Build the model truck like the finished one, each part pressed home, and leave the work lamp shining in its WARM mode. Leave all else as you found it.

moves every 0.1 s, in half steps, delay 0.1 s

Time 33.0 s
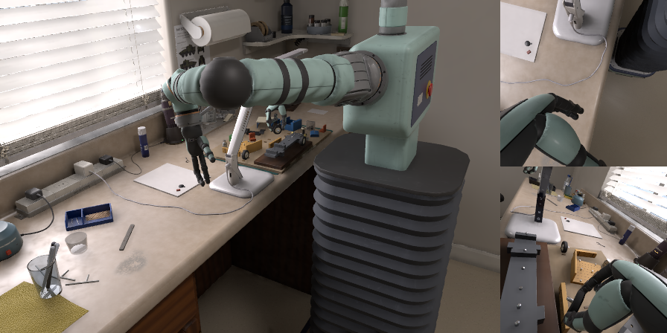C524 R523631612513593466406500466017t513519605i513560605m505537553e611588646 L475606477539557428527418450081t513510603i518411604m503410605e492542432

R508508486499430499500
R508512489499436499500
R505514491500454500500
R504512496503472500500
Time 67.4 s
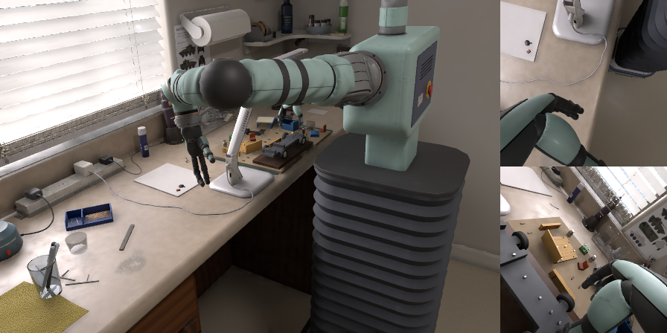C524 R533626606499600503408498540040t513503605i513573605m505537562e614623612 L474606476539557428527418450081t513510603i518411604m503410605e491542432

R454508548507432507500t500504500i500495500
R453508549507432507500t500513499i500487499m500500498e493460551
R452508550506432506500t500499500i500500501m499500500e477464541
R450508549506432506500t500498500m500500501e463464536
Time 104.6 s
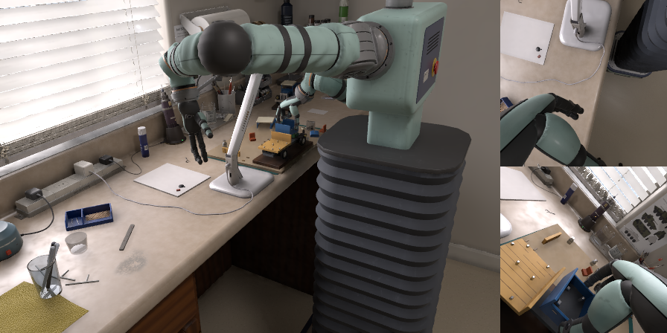C524 R530622593499600501417498556034t513508605i513571605m505537553e612608610 L474591476539557428527418450081t513510603i518411604m503410605e492527432

R501496501
hold
hold
R501496501500498500500
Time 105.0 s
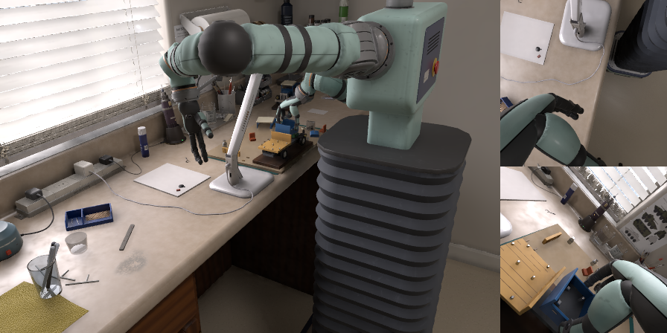C524 R530622593499600501417498556034t513508605i513571605m505537553e612608610 L474591476539557428527418450081t513510603i518411604m503410605e492528432

hold
R503496500500500500500
hold
hold
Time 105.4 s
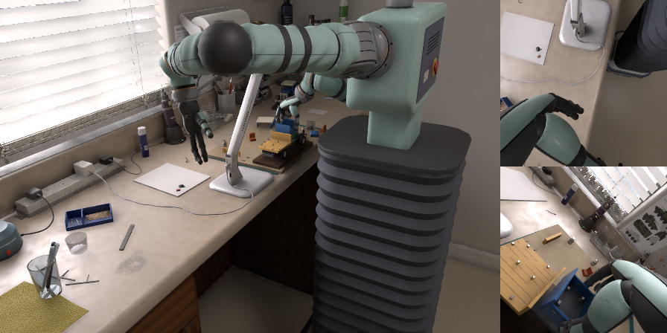C524 R530622593499600501417499556034t513508605i513571605m505537553e612608610 L474591476539557428527418450081t513510603i518411604m503410605e492527432

R501502499
R503508497500502497500
R503510497
R501510499
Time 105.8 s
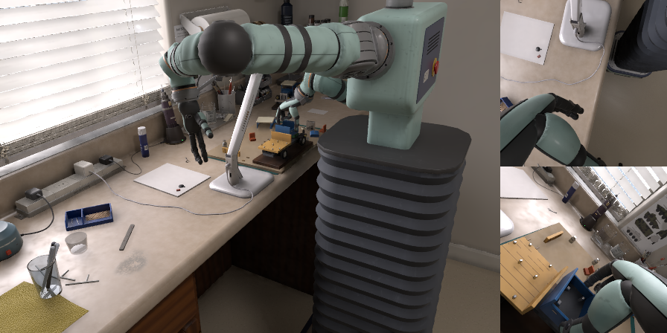C524 R530624592500600501417500556034t513508605i513571605m505537553e612608609 L474591476539557428527418450081t513510603i518411604m503410605e492527432

R501514499
R500518497
R501516499
R503512500
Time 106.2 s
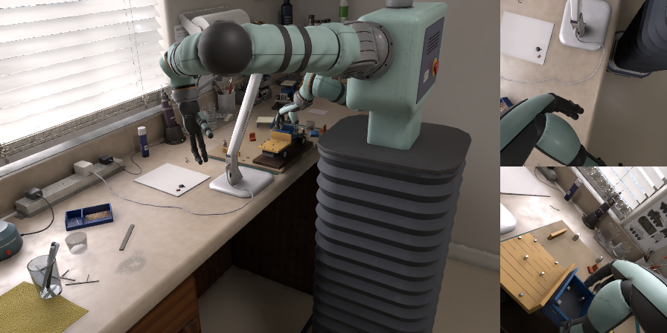C524 R530628592500600501417500556034t513508605i513571605m505537553e613608610 L474591476539557428527418450081t513510603i518411604m503410605e492528432

R503508500
R503506500
R503504500
R503504500
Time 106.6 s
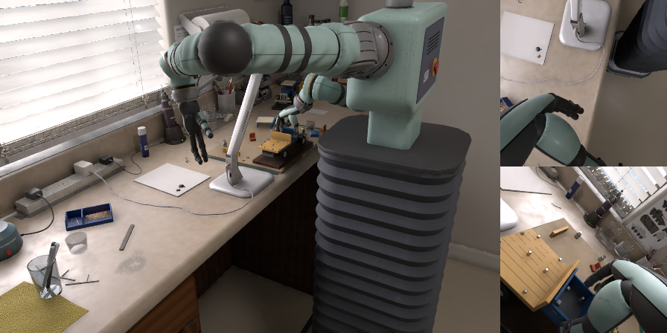C524 R530630592500600501417500556034t513508605i513571605m505537553e613608610 L474591476539557428527418450081t513510603i518411604m503410605e492528432

hold
hold
R504506501t502529494i502472494
R503512503t504540488i504461488
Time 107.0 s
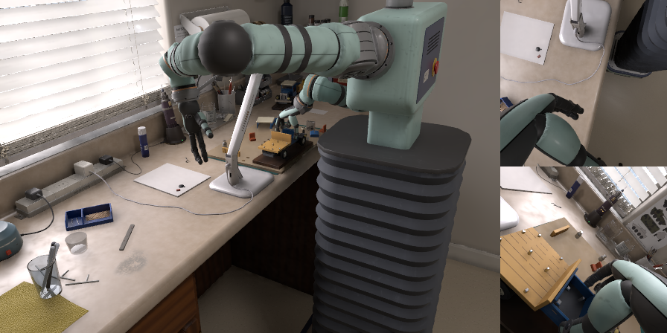C524 R530631592500600501417500556034t513508605i513571605m505537553e614608610 L474591476539557428527418450081t513510603i518411604m503410605e492527432

R501518501t504541487i504460487
R503522503t505543486i506458486m500501499
R503522503t504543486e504496510
hold
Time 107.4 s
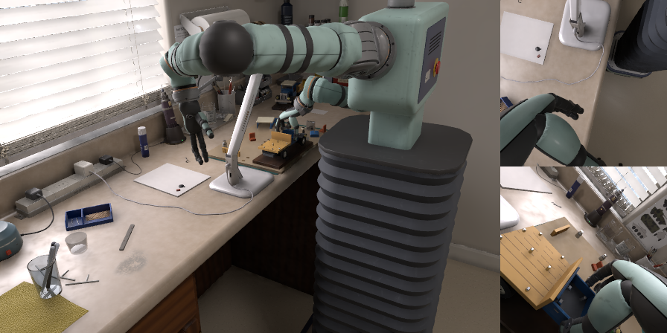C524 R530632592499600501417499556033t513509604i512571605m505538553e614608610 L475591476539557428527418450081t513510603i518411604m503410605e492528432

hold
hold
R504506504
R504496504
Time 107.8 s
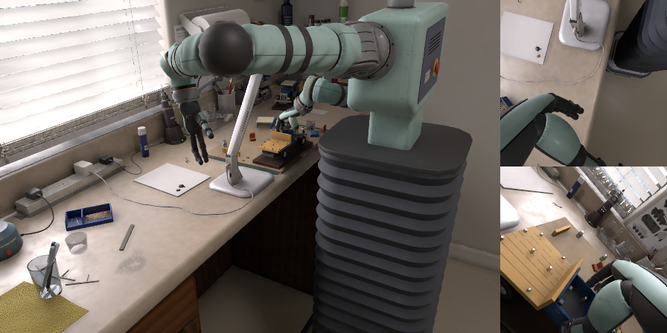C524 R530631592500600501417499556033t512509604i511571605m505538552e614607611 L475591476539557428527418450081t513510603i518411604m503410605e492528432

R503496503
Rt503534491i505467492
Rt501512499i502489500
Rt500500499i500501500
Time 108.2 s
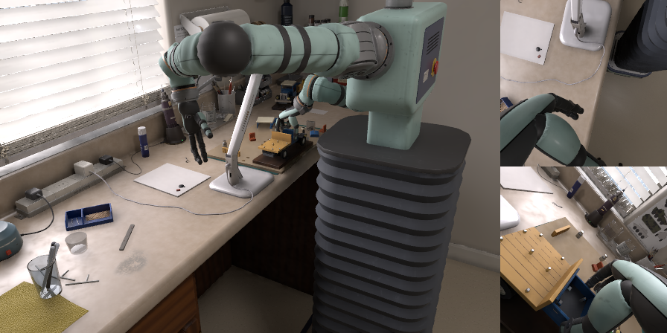C524 R530631592500600500417500556034t512509604i511571605m505538552e614608611 L474591476539557428527418450081t513510603i518411604m503410605e492528432

Rt500499500i500501500
Rt499498500i499501500
Rt500498500i500501500
Rt500495500i500505500m500499502
Rt500493500i501507500m500499505
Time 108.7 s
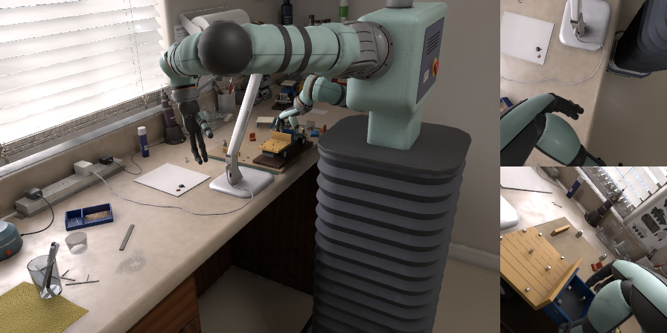C524 R530631592500600501417500556039t512505604i511575605m505538552e614608611 L474591476539557428527418450081t513510603i518411604m503410605e492528432

R503496500t500496500i501504500m500498506
Ri501499500m500499506
R501494501t500501500i501497500m500500505
R501480501
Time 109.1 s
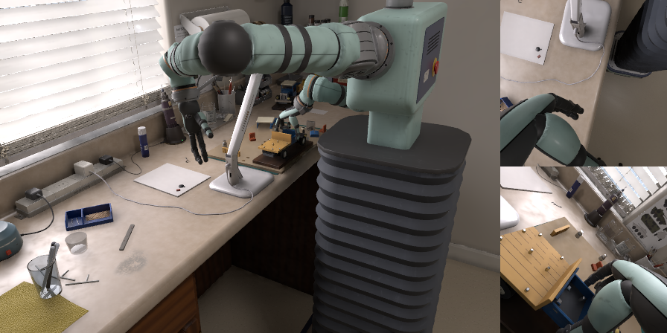C524 R530631592500600501417500556045t512500604i512579605m505536558e614608611 L474591476539557428527418450081t513510603i518411604m503410605e492528432

R504464501t500503500i500497500m500500502
R513456512501496499500t500509500i500492500
R526458528504492496500t500505500i500497500m500500501e510490521
R543476547507484493500t501511500i501489500m500500499
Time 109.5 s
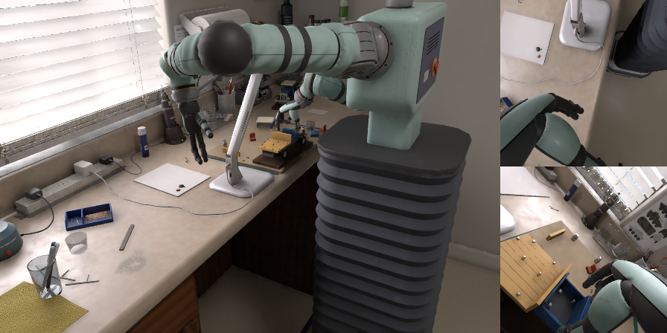C524 R531624593501600501417500555039t512504604i512574605m505536562e613608610 L474591476539557428527418450081t513510603i518411604m503410605e492528432

R555498564510474493500t500501500i500497500m500500501
R561520569513466493500t500503500i500495500
R562534571517462491500t500504500i500494500m500500501
R561542569521464493500t501521497i502478496m500500498
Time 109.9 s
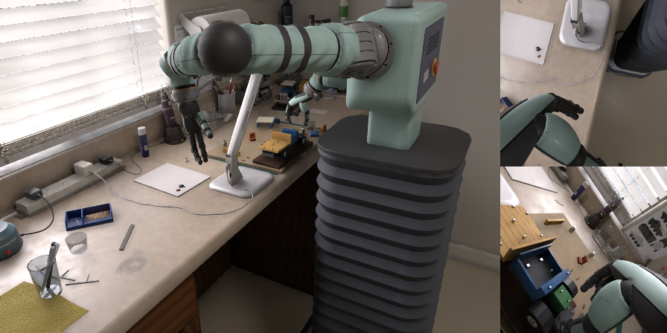C524 R541624606505599509408501539030t513510604i512567605m505536563e626599624 L474591476539557428527418450081t513510603i518411604m503410605e492527432

R559544568524468495500t500501500i500499500m500501500
R555540564523474497500t500497500i500506500
R548534557524480498500m500500501
R533530540520488500500
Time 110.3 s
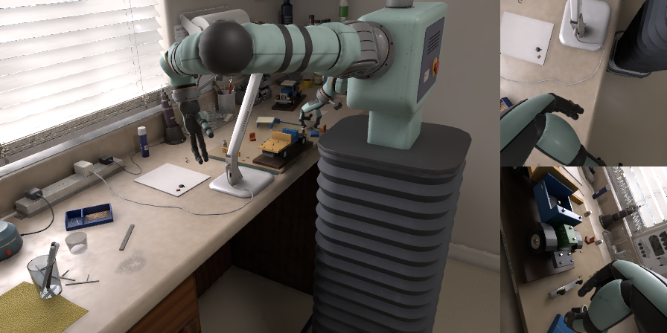C524 R555634624505595530401501513022t513515604i513563605m505537562e647581633 L475591476539557428527418450081t513510603i518411604m503410605e492528432

R520524522511496500500
R510512510
hold
hold
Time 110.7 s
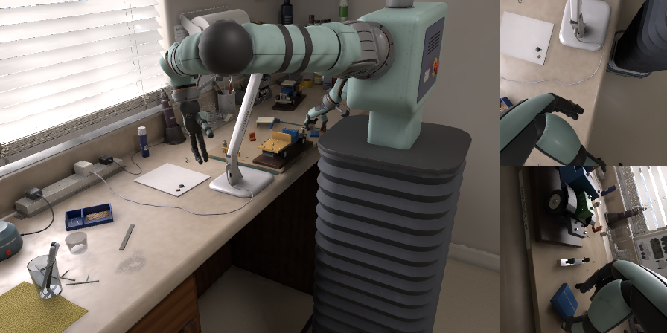C524 R559639628504593537400500510025t513514604i513565605m505536563e649580632 L475591477539557428527418450081t513510603i518411604m503410605e492528432

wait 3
R503498497
hold
R501496499
hold
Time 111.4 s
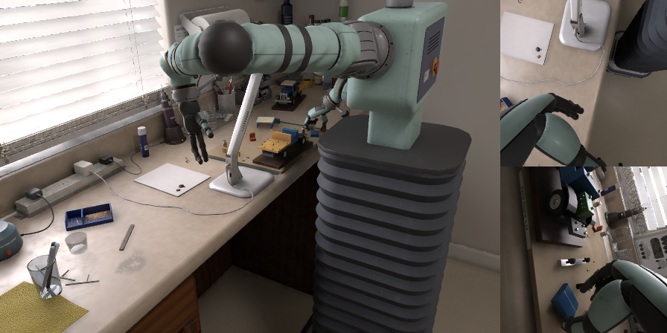C524 R559639628504593537400500510025t513513604i513565605m505536563e649580632 L475591477539557428527418450081t513510603i518411604m503410605e492528432

hold
R500512500
R499524499503500500500
R499520499
R501510499500500500500
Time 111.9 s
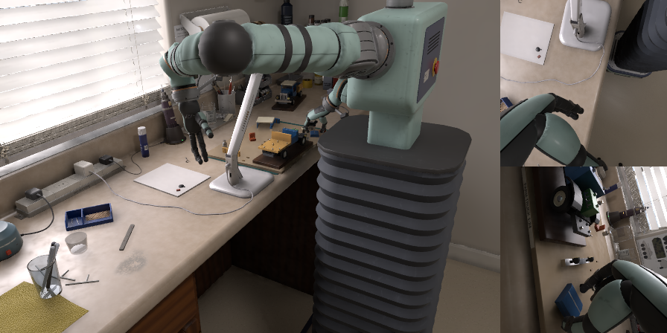C524 R559642628504593538401500510025t513513604i513565605m505536563e649583631 L475591477539557428527418450081t513510603i518411604m503410605e492528432

R503502500
Rt500503501i500498501e497494506
Rt500505501i500496501
Ri500495500
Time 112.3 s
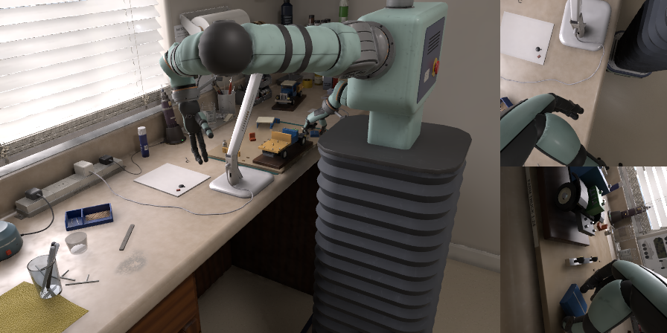C524 R559643628504593538401500510025t512514604i513565605m505536563e648583631 L475591476539557428527418450081t513510603i518411604m503410605e492528432

R501502501t501506500i501494500
Rt501507500i501493500
Rt501504499i500497500
Rt502507499i501494499m500500499
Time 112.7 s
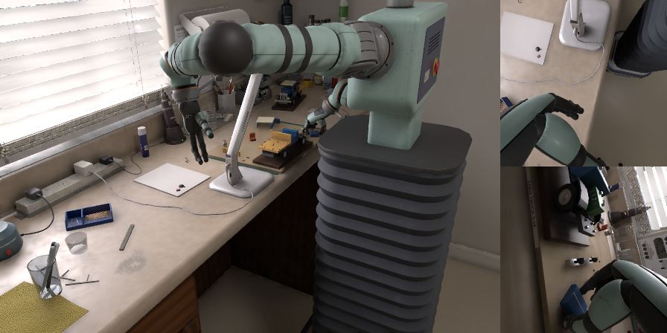C524 R558643628504593538400500510020t512517605i512562606m505536562e648582631 L475591476539557428527418450081t513510603i518411604m503410605e492528432

Rt502511498i502489498m500500498
R504500501t502514497i502487497m500500497
R504488499500504500500t502512497i502487497m500500497
R504474493501510501500m500500497
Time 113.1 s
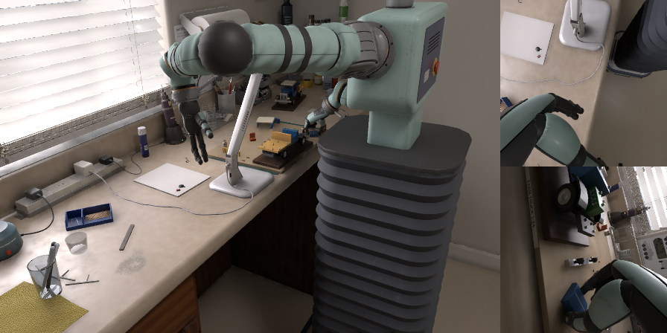C524 R558643628504593538400500510016t512521605i513562605m505536560e648582631 L474591476539557428527418450081t513510603i518411604m503410605e492528432

R498460476504520504500t500507499i500491499m500500497
R489450456507528507500t500505499i500494499
R475440448507526507500t500506499i500493499m500500498
R458434446506520503500t500508498i501492498m500500498
